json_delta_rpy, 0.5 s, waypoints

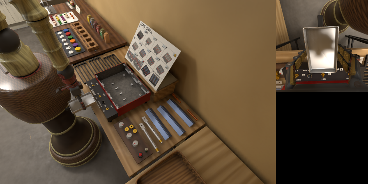R 163 -291 112, 0 -1 -100, 24 97 -1, 99. Base. Camera 3 -963 946, 45 43 -78, 69 -72 0

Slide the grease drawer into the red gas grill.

{"arm": {"position": {"x": -1.3, "y": -0.4, "z": -82.9}, "rotation": {"roll": -0.1, "pitch": -0.1, "yaw": 0.0}, "grip": 0.67}}
